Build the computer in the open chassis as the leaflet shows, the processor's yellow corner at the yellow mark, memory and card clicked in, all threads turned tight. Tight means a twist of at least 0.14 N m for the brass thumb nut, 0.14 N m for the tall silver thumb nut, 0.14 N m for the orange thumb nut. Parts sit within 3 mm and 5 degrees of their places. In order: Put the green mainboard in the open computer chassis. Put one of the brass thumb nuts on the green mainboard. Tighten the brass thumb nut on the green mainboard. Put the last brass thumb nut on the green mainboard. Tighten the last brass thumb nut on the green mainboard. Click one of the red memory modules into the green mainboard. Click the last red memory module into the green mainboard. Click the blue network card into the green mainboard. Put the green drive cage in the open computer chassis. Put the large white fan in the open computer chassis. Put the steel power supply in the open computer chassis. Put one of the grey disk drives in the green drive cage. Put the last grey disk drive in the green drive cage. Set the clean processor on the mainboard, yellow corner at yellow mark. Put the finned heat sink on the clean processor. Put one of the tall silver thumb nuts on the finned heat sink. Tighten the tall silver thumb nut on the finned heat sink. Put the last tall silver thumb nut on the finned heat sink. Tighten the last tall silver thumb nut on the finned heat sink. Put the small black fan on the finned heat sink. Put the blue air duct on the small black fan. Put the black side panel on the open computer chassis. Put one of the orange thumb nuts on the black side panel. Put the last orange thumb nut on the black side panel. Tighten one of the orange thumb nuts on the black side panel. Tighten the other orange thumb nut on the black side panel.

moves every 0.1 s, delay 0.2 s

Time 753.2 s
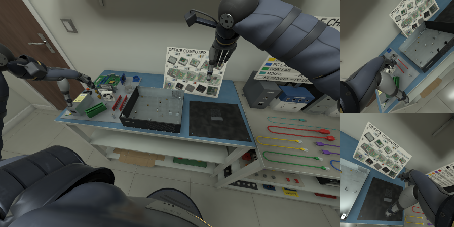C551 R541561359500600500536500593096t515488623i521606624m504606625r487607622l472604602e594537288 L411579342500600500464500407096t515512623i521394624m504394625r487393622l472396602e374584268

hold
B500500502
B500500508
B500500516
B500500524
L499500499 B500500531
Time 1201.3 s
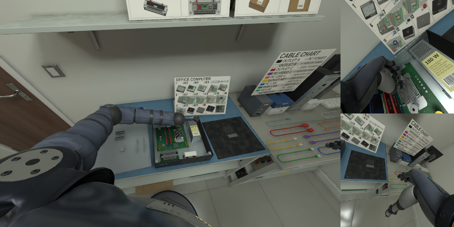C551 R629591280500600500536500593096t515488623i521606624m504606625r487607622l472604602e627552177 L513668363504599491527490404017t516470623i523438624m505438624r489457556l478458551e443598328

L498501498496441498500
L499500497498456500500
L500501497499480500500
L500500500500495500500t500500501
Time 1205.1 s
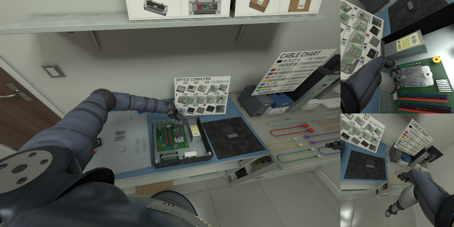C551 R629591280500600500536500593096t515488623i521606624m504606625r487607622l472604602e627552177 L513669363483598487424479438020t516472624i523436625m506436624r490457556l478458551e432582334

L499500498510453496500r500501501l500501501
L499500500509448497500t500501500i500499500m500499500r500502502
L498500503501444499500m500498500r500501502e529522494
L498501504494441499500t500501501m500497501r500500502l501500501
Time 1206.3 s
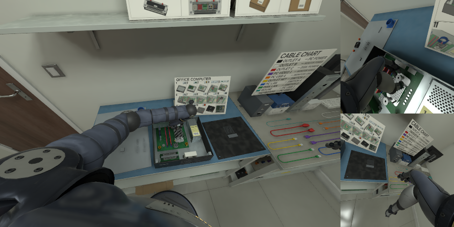C551 R629591280500600500536500593096t515488623i521606624m504606625r487607622l472604602e627552177 L513668363518598494593481468023t515472624i523434625m506434625r490459562l478459554e456602326

Lt500495500i500503500m500504500r500501504l501501504
L500500500500498500500
Lm500504500
Lt500501500i500503501m500504501
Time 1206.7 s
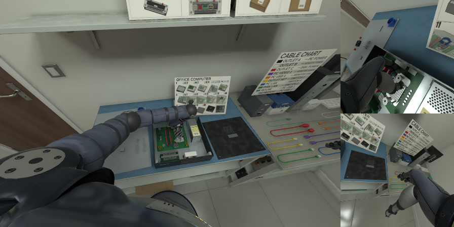C551 R629591280500600500536500593096t515488623i521606624m504606625r487607622l472604602e627552177 L513669362518598494593481469020t515471624i524436625m506436625r490459565l479460558e456602325

L499500501500509500500i500503501
L500500502500532500500t500497499i500501500m500501499
L501500502501551501500t501484496i499504498m500505497r500500498l500500499e473488509
L502499501504558503500t502479494i499506497m500507496r500500497l500500497
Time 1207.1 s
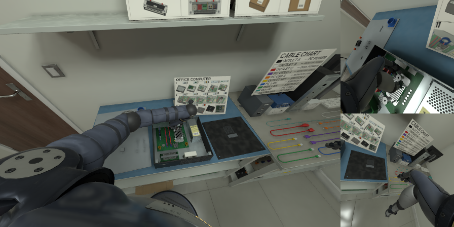C551 R629591280500600500536500593096t515488623i521606624m504606625r487607622l472604602e627552177 L513669363517598492590481460017t515471625i524439626m506440626r490460566l479461559e453602326

L502499500507559504500t502478493i499507497m500509496
L501499501509559503500t502477491i499508497m500511495r500500497e465483506
L500499501506559501500t502476490i498509496m499512494r500500497l501499498
L500499502497557501500t502474489i498510496m499513494l501499498e471476507
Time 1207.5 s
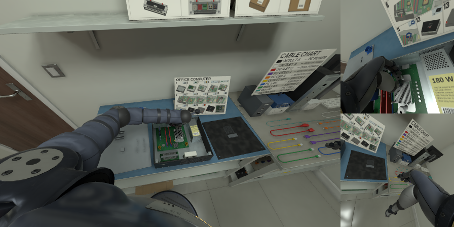C551 R629591280500600500536500593096t515488623i521606624m504606625r487607622l472604602e627552177 L513669362503599490528489404011t516466624i523441624m506440625r490460564l479461557e439595329

L501500503492554503500t501474489i498511496r500500497l501499498e485468512
L502499504492548503500t500475489m500513493l500500498
L502499503494543503500t500476490m500512494r500500497l500500498
L502499502496540503500t499477490i499510496m500511495l500500498
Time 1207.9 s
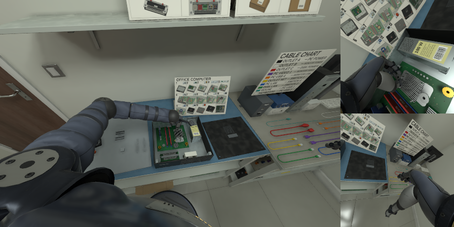C551 R629591280500600500536500593096t515488623i521606624m504606625r487607622l472604602e627552177 L513669362490599487448484416010t517465624i523440624m505441625r490460560l479459554e432584333

L502499501498538501500t499478491i499509497m500509496r500499498l500499498
L501499501500537498500t499479491i499508497
L501499500500534497500t498479492i498507498m501508496r499499499
L501499501500520498500t498480492r499499499l500499499
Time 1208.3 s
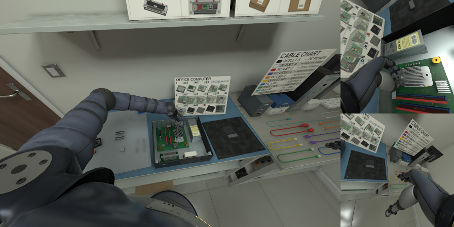C551 R629591280500600500536500593096t515488623i521606624m504606625r487607622l472604602e627552177 L513669362480598492411479460010t517466624i524441624m505441624r491459558l479459552e434579335

hold
L501499501500501500500
Lr500498499
hold
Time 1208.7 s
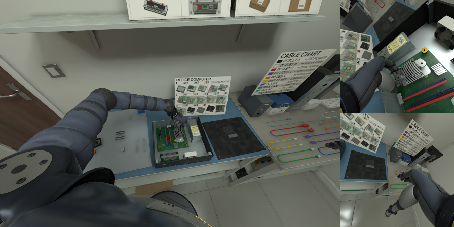C551 R629591280500600500536500593096t515488623i521606624m504606625r487607622l472604602e627552177 L513669362481598497403481484011t517466624i523440624m507441624r490458556l478458551e434580335

Lt498485495i499506498m499506498r500499500
Lt499496499i500502500m500502500r500501500
L501499501500496500500t500501500i500499500m500499500
L501499501499482501500t500502500i500498500m501498500r500501500e496506497
L501500502498468503500t500502500i500496500m500496500e493519491
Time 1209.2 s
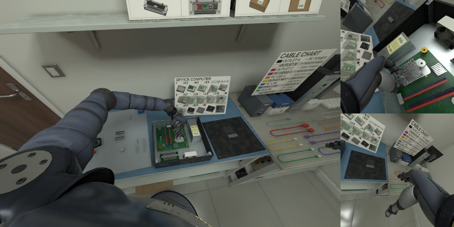C551 R629591280500600500536500593096t515488623i521606624m504606625r487607622l472604602e627552177 L513669362481598497403481483013t517468624i523440625m506440625r490458556l478458551e434580335

L500500501499461502500t500502500i500496500m500496500e492531486
L498500501502457499500t500501499i500498500e490533483
L497500500505453496500i500501500
L498500499508451496500
